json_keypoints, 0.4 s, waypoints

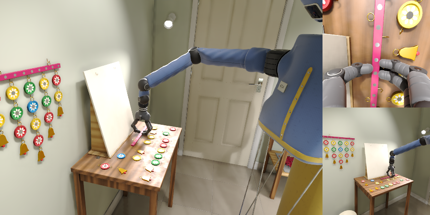R 773 -558 8, 3 0 -100, -95 31 -3, 13, tips 0 -19 158, 15 16 160, -15 16 160. Base. Camera 770 806 720, -9 -93 -35, -100 7 6
{"arm": {"points": [769.7, -558.2, 127.8, 788.9, -563.4, 8.3, 757.6, -553.1, 7.4], "thumb": [0.0, -19.3, 158.4], "index": [15.2, 16.1, 159.9], "middle": [-15.2, 16.1, 159.8]}, "base": [0.0, 0.0, 0.000]}

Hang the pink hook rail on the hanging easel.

{"arm": {"points": [770.2, -558.1, 142.4, 787.7, -562.6, 22.9, 759.9, -553.5, 22.1], "thumb": [0.0, -17.9, 157.3], "index": [15.2, 15.3, 159.3], "middle": [-15.2, 15.3, 159.3]}, "base": [0.0, 0.1, 0.000]}
